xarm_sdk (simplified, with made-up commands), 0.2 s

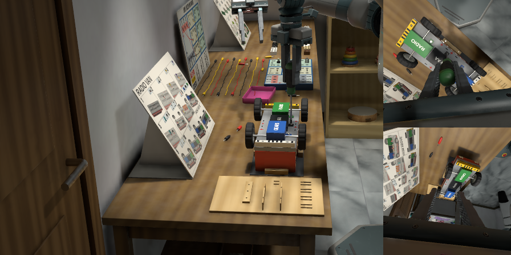R 544 -192 316, 0 66 -75, -100 0 0, 52. L 449 78 244, -1 0 -100, -61 79 0, 29. Base. Camera 718 1789 760, 3 -93 -36, -100 -1 -6
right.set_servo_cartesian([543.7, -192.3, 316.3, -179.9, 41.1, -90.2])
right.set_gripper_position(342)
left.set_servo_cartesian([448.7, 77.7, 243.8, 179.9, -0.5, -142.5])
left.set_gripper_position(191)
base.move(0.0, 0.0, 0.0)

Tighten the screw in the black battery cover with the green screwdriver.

right.set_servo_cartesian([544.2, -192.1, 316.3, -179.9, 41.0, -90.2])
left.set_servo_cartesian([449.5, 78.8, 239.1, 179.9, -0.3, -153.5])
left.set_gripper_position(125)
base.move(0.1, 0.1, 0.0)
